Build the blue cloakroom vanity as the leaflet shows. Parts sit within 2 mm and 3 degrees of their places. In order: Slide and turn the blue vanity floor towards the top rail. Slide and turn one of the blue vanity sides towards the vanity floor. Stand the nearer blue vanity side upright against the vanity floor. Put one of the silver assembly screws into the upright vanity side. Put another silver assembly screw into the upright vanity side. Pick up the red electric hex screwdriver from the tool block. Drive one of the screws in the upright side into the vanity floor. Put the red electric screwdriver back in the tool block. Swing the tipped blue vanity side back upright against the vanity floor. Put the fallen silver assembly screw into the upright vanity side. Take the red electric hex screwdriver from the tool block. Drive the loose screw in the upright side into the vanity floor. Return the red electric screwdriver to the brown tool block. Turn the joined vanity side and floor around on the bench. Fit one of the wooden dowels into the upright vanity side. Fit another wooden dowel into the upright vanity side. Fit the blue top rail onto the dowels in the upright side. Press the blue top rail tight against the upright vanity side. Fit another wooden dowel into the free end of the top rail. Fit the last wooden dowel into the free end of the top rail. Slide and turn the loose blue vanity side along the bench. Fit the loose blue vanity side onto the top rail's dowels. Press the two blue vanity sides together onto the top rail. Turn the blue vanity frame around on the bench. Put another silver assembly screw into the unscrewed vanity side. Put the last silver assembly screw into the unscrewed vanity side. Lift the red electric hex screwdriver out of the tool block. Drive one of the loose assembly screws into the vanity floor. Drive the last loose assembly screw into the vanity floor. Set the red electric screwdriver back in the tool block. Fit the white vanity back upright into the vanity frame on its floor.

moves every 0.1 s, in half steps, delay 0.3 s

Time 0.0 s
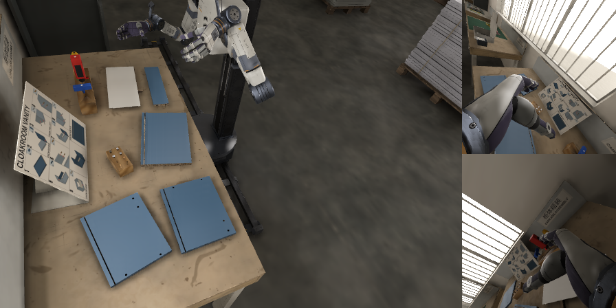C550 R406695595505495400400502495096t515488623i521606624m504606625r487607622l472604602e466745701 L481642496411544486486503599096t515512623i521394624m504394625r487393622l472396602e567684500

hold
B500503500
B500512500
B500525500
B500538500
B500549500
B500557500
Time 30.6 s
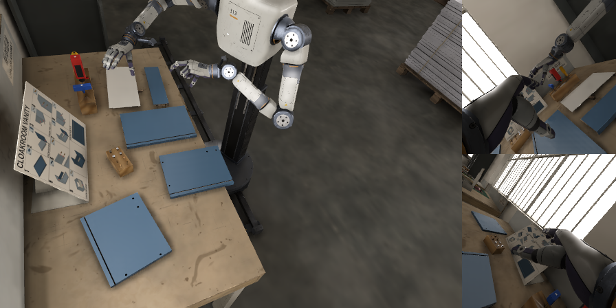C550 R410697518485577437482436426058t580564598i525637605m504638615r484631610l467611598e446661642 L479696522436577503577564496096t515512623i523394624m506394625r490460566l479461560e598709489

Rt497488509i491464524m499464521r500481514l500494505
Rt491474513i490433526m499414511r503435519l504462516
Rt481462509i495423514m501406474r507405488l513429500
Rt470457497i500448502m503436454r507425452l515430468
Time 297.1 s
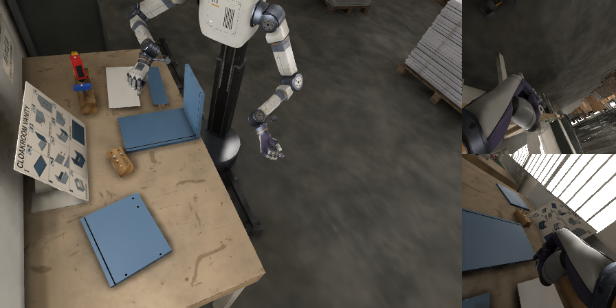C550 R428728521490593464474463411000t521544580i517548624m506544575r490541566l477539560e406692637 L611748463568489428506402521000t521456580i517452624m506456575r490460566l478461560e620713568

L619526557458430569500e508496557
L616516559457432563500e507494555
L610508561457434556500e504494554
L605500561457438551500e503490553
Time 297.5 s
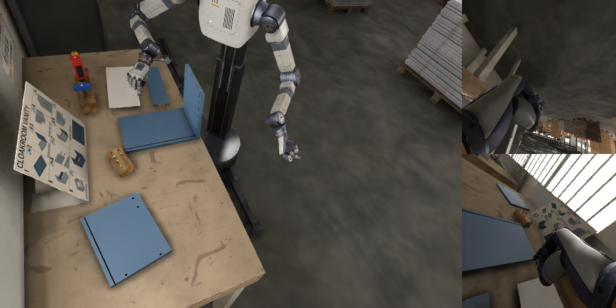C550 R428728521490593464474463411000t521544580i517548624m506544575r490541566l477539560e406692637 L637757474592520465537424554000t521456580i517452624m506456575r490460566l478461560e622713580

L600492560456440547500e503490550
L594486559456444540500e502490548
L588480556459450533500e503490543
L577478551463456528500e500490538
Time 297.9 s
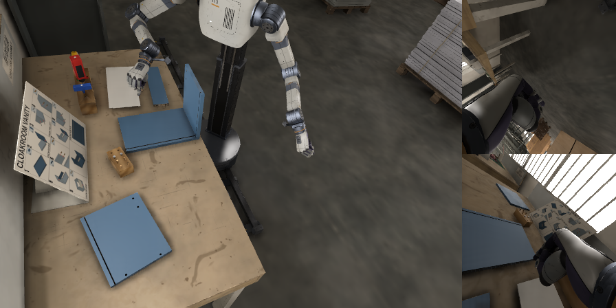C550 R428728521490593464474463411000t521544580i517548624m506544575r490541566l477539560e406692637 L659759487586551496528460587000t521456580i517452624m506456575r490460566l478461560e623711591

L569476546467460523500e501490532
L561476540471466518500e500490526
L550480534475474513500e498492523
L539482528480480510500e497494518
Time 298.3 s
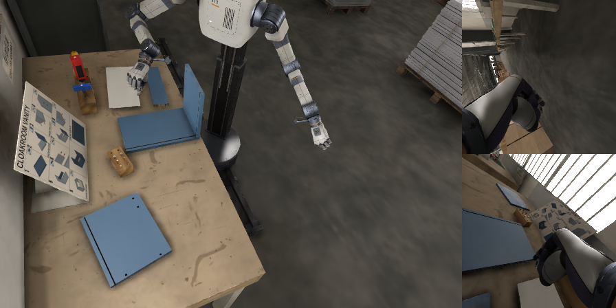C550 R428728521490593464474463411000t521544580i517548624m506544575r490541566l477539560e406692637 L675756498571570506501490599000t521456580i517452624m506456575r490460566l478461560e623709599

L526486519485486507500e499498513
L515490509492492505500e500498507
L505496504497496502500e499500503
L501500502
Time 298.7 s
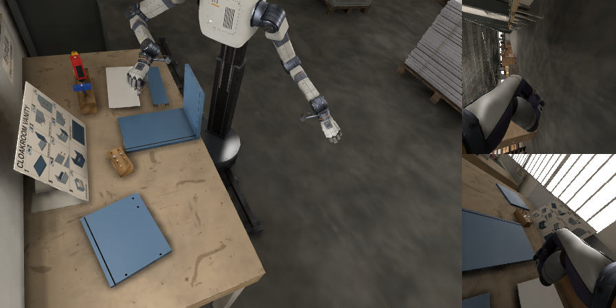C550 R428728521490593464474463411000t521544580i517548624m506544575r490541566l477539560e406692637 L684752505562578506484505599000t521456580i517452624m506456575r490460566l478461560e623707603

hold
hold
hold
B502501497
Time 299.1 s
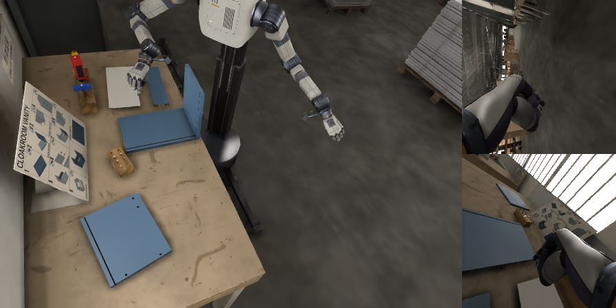C550 R428728521489593464474463411000t521544580i517548624m506544575r490541566l477539560e406692637 L686752506561579506481507598000t521456580i517452624m506456575r490460566l478461560e623707603

B506507489
B512515478
B519523466
B525531455
B529539445
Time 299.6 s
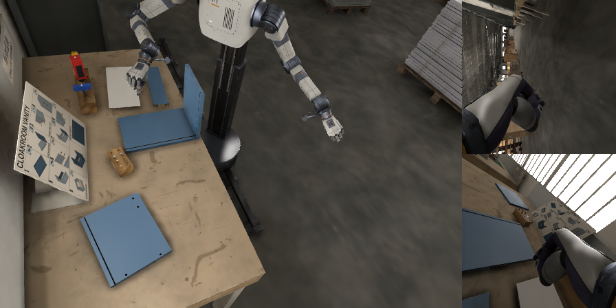C550 R426728522489593464472462412000t521544580i517548624m506544575r490541566l477539560e408692638 L684751501561579504483508598000t521456580i517452624m506456575r490460566l478461560e624707597

B532545438
B533551431
B533557426
B531562423
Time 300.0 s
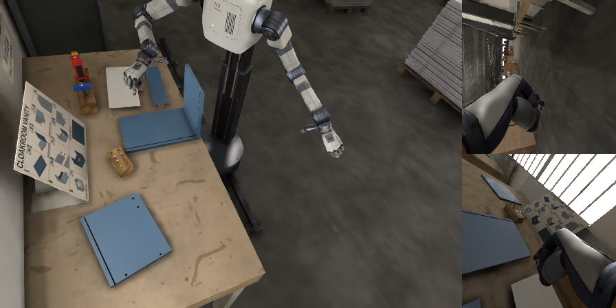C550 R421728521484593466460463416000t521544580i517548624m506544575r490541566l477539560e421692639 L673752465561579496497507600000t521456580i517452624m506456575r490460566l478461560e628707565

B528564423
B524564424
B519562427
B514558433
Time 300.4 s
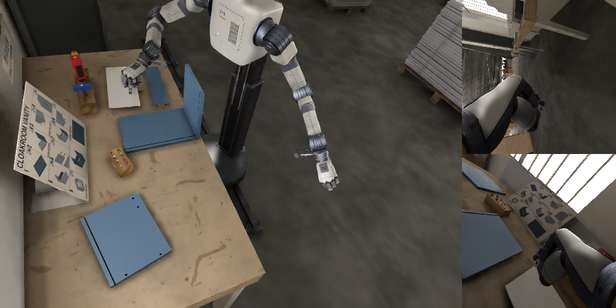C550 R418728523477593470443463427000t521544580i517548624m506544575r490541566l477539560e444692638 L652752413559579483519507598000t521456580i517452624m506456575r490460566l478461560e630707521

B510552439
B507545448
B504536457
B501527468
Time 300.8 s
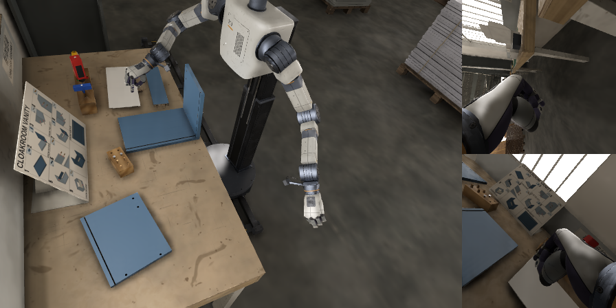C550 R421728526472593476429463440000t521544580i517548624m506544575r490541566l477539560e470692635 L627752371554579471538507592000t521456580i517452624m506456575r490460566l478461560e628707483

B500516480
B500507492
hold
hold
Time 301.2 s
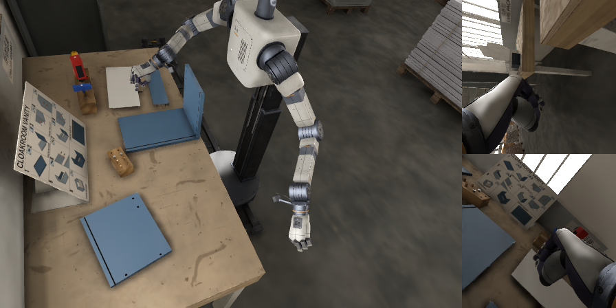C550 R425728530469593480423463449000t521544580i517548624m506544575r490541566l477539560e484692633 L611752351551579465549507587000t521456580i517452624m506456575r490460566l478461560e626707465

hold
hold
hold
Lt500500502i500497501
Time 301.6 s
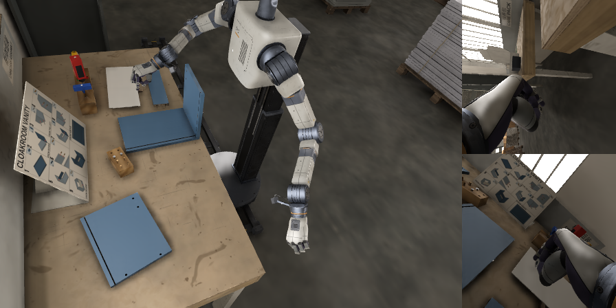C550 R425728531469593480422463449000t521544580i517548624m506544575r490541566l477539560e484692633 L610751351550579465550507587000t521456580i517452624m506456575r490460566l478461560e626707465

Lt499501516i498483504
Lt497518537i498468504
Lt495546540i498452499
Lt496551525
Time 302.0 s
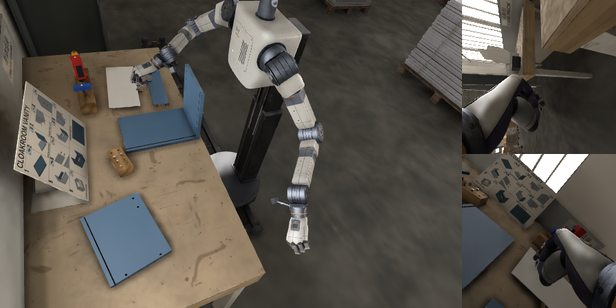C550 R425728530469593480422463449000t521544580i517548624m506544575r490541566l477539560e484692633 L610752350550579465550507586000t521456582i517450625m506456575r490460566l478461560e626707465

Ll501499500
Lt499517498i501490497
Ll501500500
hold
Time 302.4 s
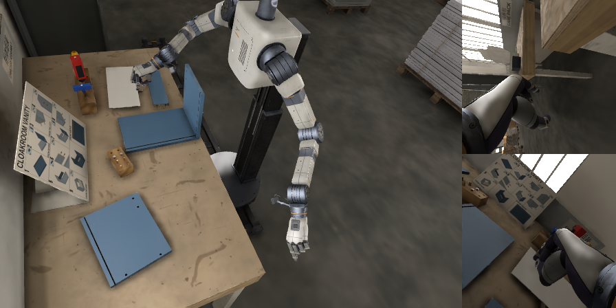C550 R425728530469593480422463449000t521544580i517548624m506544575r490541566l477539560e484692633 L610752350550579465550507586058t516502625i515401626m506456575r490460566l478461559e626707465

Li500497499
Rt499501505i499506502
Rt498495524i497524504
Rt496473541i498543503l501500500
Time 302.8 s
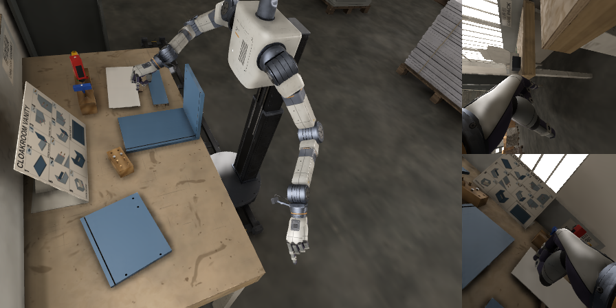C550 R425728530469593480422463449000t521544580i517548624m506544575r490541566l477539560e484692633 L610752351550579465550507586070t515512623i516397625m506456575r490460566l479461560e626707465

Rt495449536i499549498
Rt496453518i500537495l501500500
Rt498469501l501500500
hold
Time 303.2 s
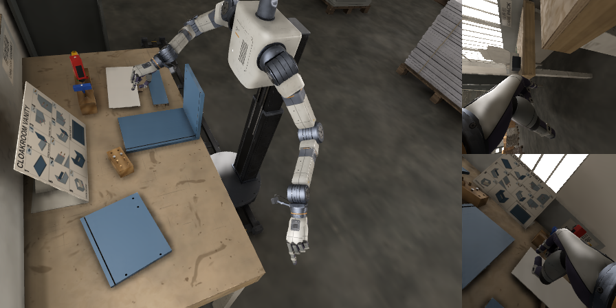C550 R425728530469593480422463449031t517519623i515587628m506544575r490541566l478539560e484692633 L610752350550579465550507586071t515512623i516395624m506456575r490460566l479461560e626707465

hold
R509500522493498500500t500504501i500497501 Lt500494501i500503501
R518498548486496500500t500515501i500489502 Lt500484501i500512502
R530496581478494502500t500514500i500489502 Lt500485499i500512501
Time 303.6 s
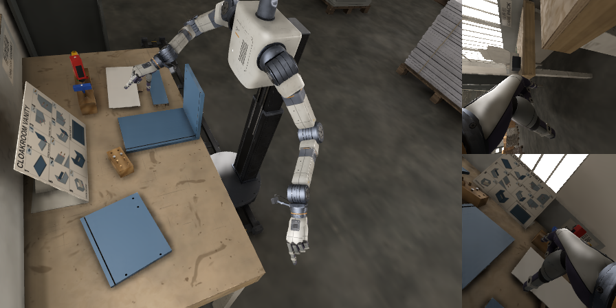C550 R425728530469593480422463449071t515489623i515606624m506544575r490541566l479539560e484692633 L610752350550579465550507586071t515512623i516395624m506456575r490460566l479461560e626707465

R538494597471492502500t500511497i500487497e568414599 Lt500488494i500509500
R541496590473490503500t500508491i500490492e566416586 Lt500489487i499504497
R536500572479490501500t501511484i501488485e566444560 Lt500489485i499508489
R531502556481490500500t501509486i501489486e575478540 Lt501488488i501511482
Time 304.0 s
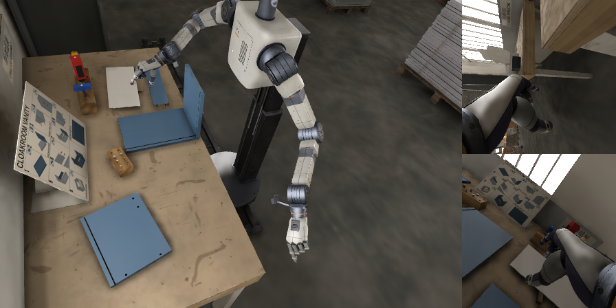C550 R430727544469589466424455453049t515504624i515592625m506544575r490541566l479539560e494681648 L610752350550579465550507586047t515495622i516409626m506456575r490460566l479461560e626707465

R532504558482490502500t501511491i501490491 Lt501488494i501510485
R541510564482488505500t500511496i501490496 Lt501488498i501509492
R549514573483486506500t501510499i501491499 Lt501491499i501510498
R559518578483484511500t501508500 Lt501495500i501509500
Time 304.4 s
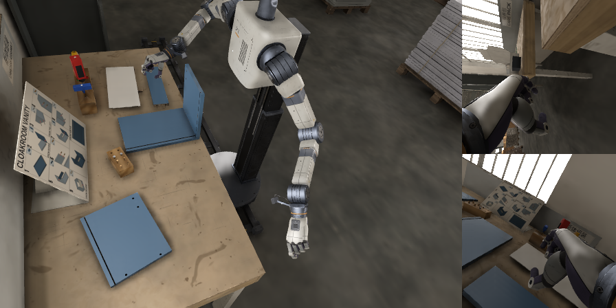C550 R437726556471582451429447454028t517517608i516576609m506544575r490541566l479539560e510674657 L610752350550579465550507586026t516480607i516422609m506456575r490460566l479461560e626707465

R569524575485478514500t501505500i501495500e657560457 Lt500502499i501503499m500500499r500500499l500500499
R578534564489474516500t500497499i501496498m500500499r500500499l500500499 Lt500504500i501505500m501500500r500499500l500499500
R583542549495470518500t500508495i502485493m500500497r500500497l500500498 Lt500501500r500500501
R585548534500468519500t500501500i500499500m500499500r500499500l501500500 Lt500498501r500500501l500500501
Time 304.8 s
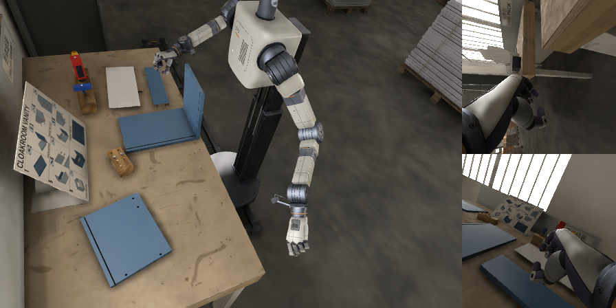C550 R449729570471574439438437453012t518528607i517567608m506544574r490541566l479539560e541685654 L610752351550579464550507586013t517472606i517432608m506456574r490460566l479461559e626707465

R584554520506468520500t500501501m500500501l500500501 Lt501496500m499500500
R580558506511468521500r500500502 Lt501494498i501507498m499500498r500500498l500500499
R576562497517468520500 Lt500499500i500501500m499500500r500500499l501500500
R570564491521470518500 Lt500496498i500505498m500500499r500500498l501500499
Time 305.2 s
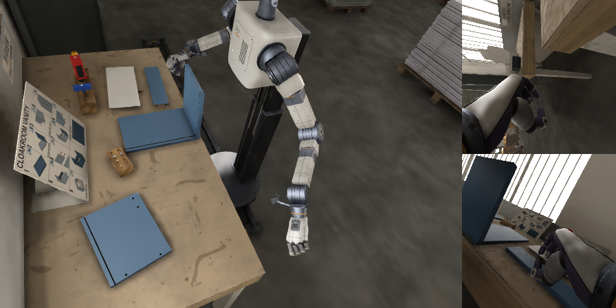C550 R466739578475571434458431442007t517530606i518562606m506543574r490540565l479539559e556689647 L610752351550579465550507586011t517472607i518436608m507456574r490460566l478461560e626707465

R567566486524472516500e504500500 Lt500501501i499497501m500500501r500500501l500500501
R560568483527472513500e498500501
R556570484531474511500
R549570483531476508500
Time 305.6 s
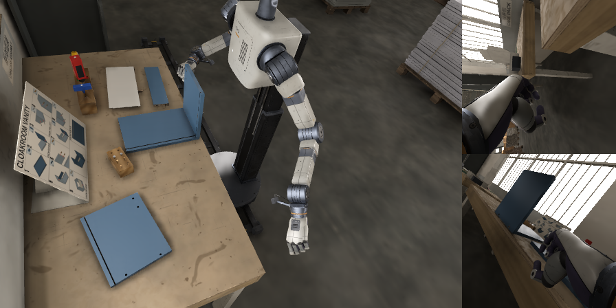C550 R481752577479576439480435426010t517529606i518564607m506544574r490540566l478539560e559689646 L610752351550579465550507586005t518468605i518439607m506457573r490460565l479461559e626707465

R543572482532478506500
R537574484534480502500
R533574484537482498500
R527574487537486495500e439506512
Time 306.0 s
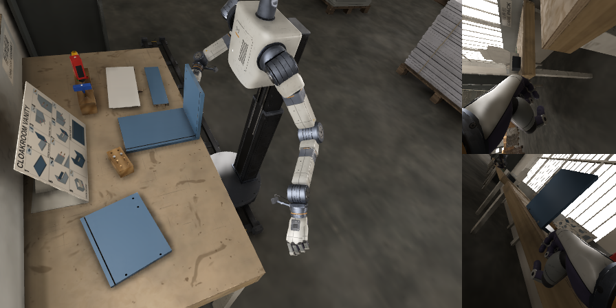C550 R492767574483587453497452412010t517529606i518564607m506544574r490540566l478539560e556689647 L610752350550579465550507586008t518470606i518436608m506457574r490460566l478461560e626707465

R520574490538488493500e432512508
R512574493536490489500e426520499
R507572496536490486500e429530488
R503564498532492487500
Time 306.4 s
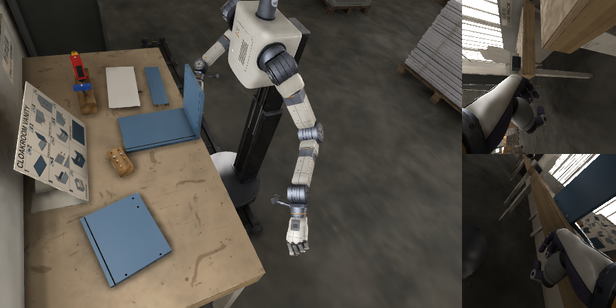C550 R498782572490596475506476403010t517529606i518564607m506544574r490540566l478539560e544690649 L610752350550579465550507587008t518470606i518436608m506457574r490460566l478461560e626707465

R502550499527494490500
R502530499517498494500
R502512499
hold
